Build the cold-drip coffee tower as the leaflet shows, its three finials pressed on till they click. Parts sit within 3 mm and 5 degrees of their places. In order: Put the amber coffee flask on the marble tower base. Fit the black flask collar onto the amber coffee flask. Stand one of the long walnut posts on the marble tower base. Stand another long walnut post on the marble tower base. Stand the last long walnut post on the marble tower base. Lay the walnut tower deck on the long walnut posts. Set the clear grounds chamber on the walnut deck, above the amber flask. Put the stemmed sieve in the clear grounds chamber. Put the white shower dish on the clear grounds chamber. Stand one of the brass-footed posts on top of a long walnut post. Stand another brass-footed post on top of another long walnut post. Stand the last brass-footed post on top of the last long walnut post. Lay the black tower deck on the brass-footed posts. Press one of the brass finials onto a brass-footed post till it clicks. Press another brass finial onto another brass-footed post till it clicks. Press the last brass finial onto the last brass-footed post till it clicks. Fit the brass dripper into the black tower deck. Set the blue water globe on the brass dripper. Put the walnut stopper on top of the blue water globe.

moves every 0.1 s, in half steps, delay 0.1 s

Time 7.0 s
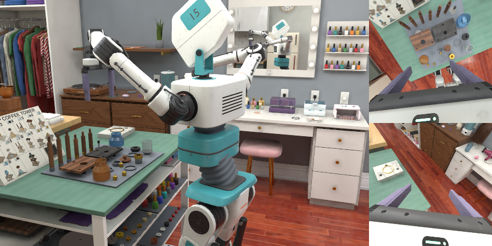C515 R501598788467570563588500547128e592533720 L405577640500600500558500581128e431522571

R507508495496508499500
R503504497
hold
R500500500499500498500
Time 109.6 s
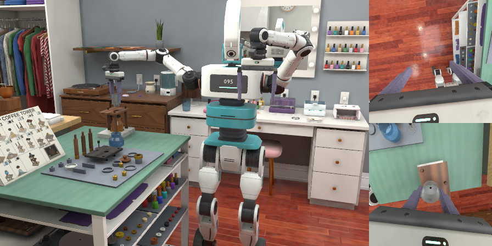C515 R391611799501600499422501562055e463543817 L575577621500600500405500533128e634522666

R498512501
R499504498500502500500
hold
hold
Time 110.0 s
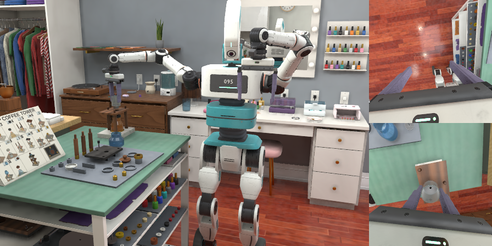C515 R390613799500600500422500563055e463544817 L575577621500600500405500533128e634522666

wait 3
R499508498
R497518499
R497518499
R500512500
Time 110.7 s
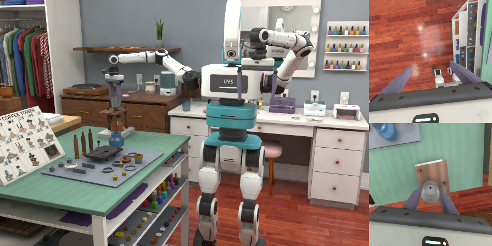C515 R390615799501600500422501563055e462545817 L575577621500600500405500533128e634522666

R501510502
R501510502
R500512500
R500512500
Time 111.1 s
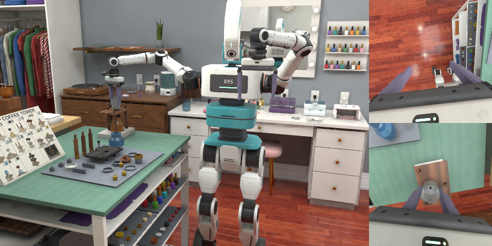C515 R390618799501600500422501563055e462546818 L575577621500600500405500533128e634522666

R500512500
R500508500
R500504500
hold
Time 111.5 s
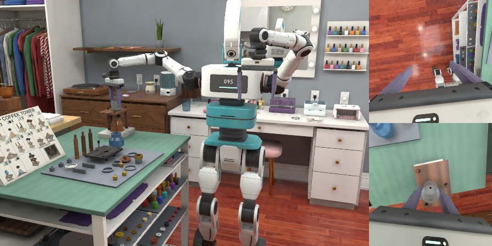C515 R390621799500600500422500563055e462547818 L575577621500600500405500533128e634522666

hold
R500502500500500500511
hold
hold
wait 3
